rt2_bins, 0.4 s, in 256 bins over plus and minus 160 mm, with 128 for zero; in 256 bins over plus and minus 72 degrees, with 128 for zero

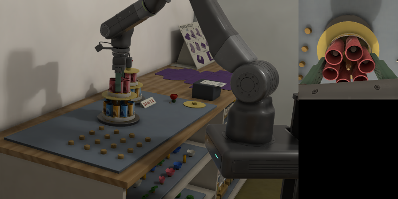R 457 -418 152, 0 0 -100, -16 -99 0, 83. Base. Camera 524 1281 595, -11 -95 -28, -99 9 5

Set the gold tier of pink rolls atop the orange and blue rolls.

0 128 128 109 128 128 128 33 128 128 128
